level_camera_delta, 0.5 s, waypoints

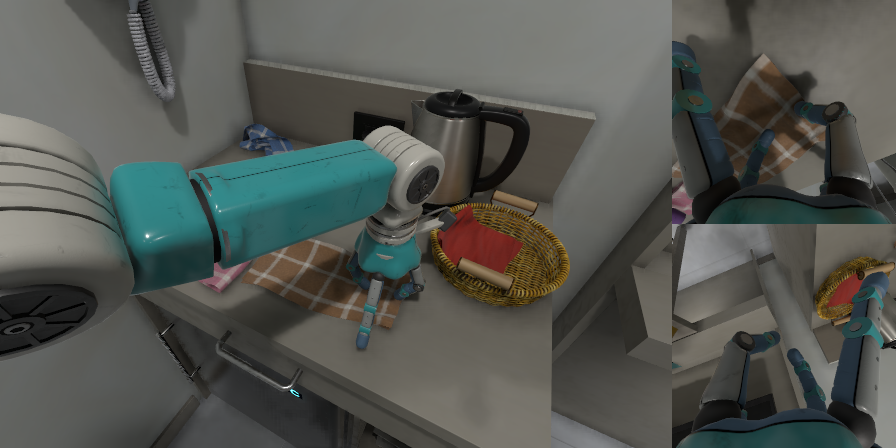R 364 213 99, 14 81 57, -6 -56 82, 16, tips 0 -15 123, 91 0 113, 0 14 123, -96 0 108. L 69 386 294, 3 100 6, 93 0 -38, 36, tips 0 24 123, 96 0 108, 0 -25 123, -95 0 110. Base. Head 13 41. Camera 531, 0 66 75, 100 0 0

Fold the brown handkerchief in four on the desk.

R500500500500500500501t500499500i504500496m500501500r500500500 L500507500500500500501t500501500i500500500m500500500r497500497 B500500500 E501500
